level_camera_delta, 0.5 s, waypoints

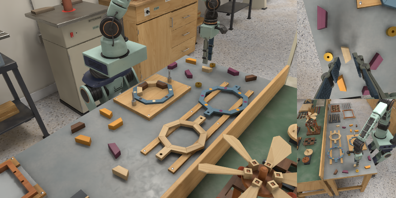R 275 584 1207, 0 100 -1, -58 -1 -81, 38. Base. Camera 662, -3 56 83, 100 5 0

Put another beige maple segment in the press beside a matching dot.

R499543500 B500500500
